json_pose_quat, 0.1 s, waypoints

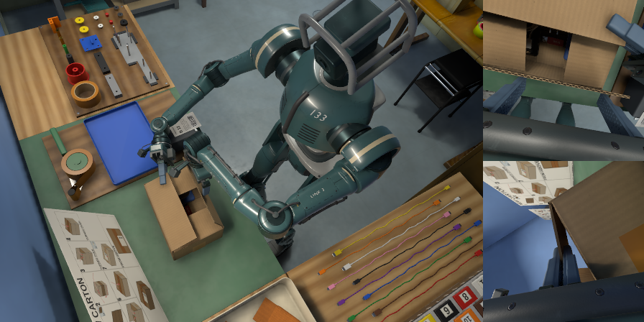R 520 -124 124, 37 92 -10, -31 1 -95, 3. L 421 -60 182, -2 0 -100, -7 -100 0, 110. Base. Camera 672 417 1268, -33 -37 -87, -86 51 11
{"right": {"position": [0.520, -0.124, 0.124], "rotation": [0.669, -0.701, 0.245, -0.028], "gripper": 0.003}, "left": {"position": [0.421, -0.060, 0.182], "rotation": [0.000, -0.999, 0.037, 0.010], "gripper": 0.110}, "base": [0.000, 0.000, 0.000]}

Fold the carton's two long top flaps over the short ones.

{"right": {"position": [0.519, -0.124, 0.124], "rotation": [0.667, -0.705, 0.241, -0.020], "gripper": 0.000}, "left": {"position": [0.435, -0.060, 0.176], "rotation": [-0.001, -0.999, 0.044, 0.005]}}
